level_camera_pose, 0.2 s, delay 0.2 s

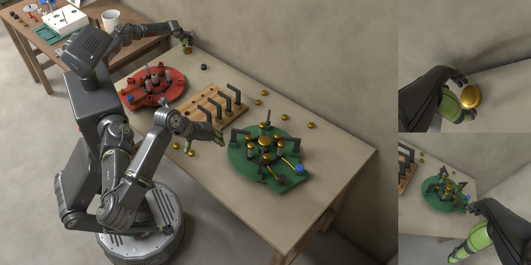R -42 928 741, 0 100 1, 92 -1 40, 96, tips 15 -12 123, 21 106 124, 4 106 125, -13 107 122, -28 104 102. L -139 1232 1722, 0 100 1, -39 1 -92, 58, tips 15 -10 124, 24 -83 125, 6 -83 125, -10 -40 66, -22 -39 60. Base. Camera 2082, -4 76 65, 100 6 0
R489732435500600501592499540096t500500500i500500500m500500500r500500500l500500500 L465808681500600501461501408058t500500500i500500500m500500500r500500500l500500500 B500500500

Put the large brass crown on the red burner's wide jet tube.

R490732435 L465812680500600501461501408035t500497500i500502500m500509500
